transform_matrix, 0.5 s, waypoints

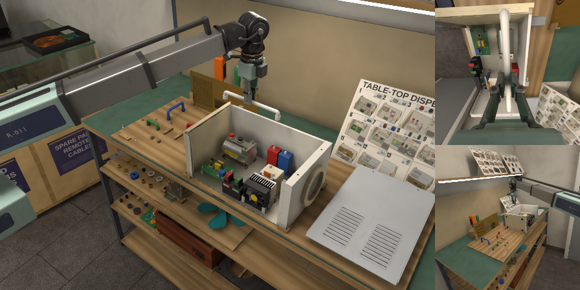R 783 -373 273, 0 0 -100, 100 0 0, 10. Base. Camera -33 -926 829, 61 52 -60, 63 -77 -2
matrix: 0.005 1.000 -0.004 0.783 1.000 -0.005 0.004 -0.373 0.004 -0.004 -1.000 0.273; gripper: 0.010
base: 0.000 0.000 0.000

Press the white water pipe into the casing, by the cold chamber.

matrix: 0.001 1.000 -0.004 0.756 1.000 -0.001 0.001 -0.482 0.001 -0.004 -1.000 0.187; gripper: 0.000
